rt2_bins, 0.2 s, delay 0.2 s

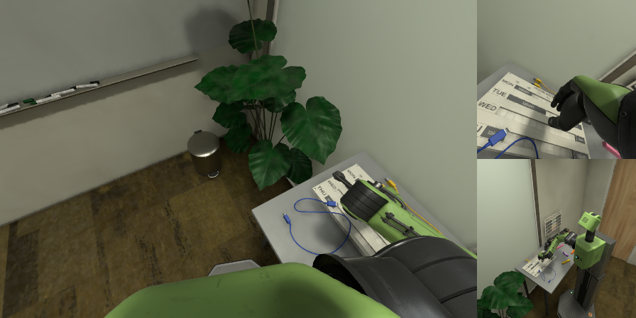R 260 -429 126, -2 -19 -98, 14 -97 18, 20, tips 15 30 125, 24 64 125, 7 64 126, -10 40 66. Base. Head -9 57. Camera 119 -10 702, 53 -8 -84, -15 -99 0

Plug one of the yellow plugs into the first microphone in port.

0 138 100 119 118 132 131 203 128 128 128 128 128 128 128 128 128 128 128 128 128 128 128 128 128
